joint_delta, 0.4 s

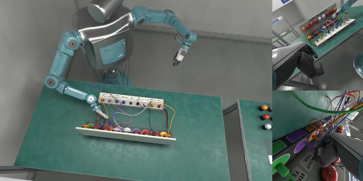R joints 26 50 -53 103 -26 -41 0, 551 -318 88, 74 -59 -32, 57 81 -16, 0, tips 19 40 107, 19 51 108, 7 45 62. L joints -7 66 18 104 100 -76 -30, 370 402 189, -17 -20 -97, -77 64 0, 10, tips 18 -29 106, 18 -65 107, 6 -44 74. Torso joints 352. Base. Camera 867 -257 1293, -35 23 -91, 49 87 3

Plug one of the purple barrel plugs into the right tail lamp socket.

R486487498473482516517500t503526480i506478480m500500500 L507504493501500501505499t500500499i500500500m500500500 T499 B500500500
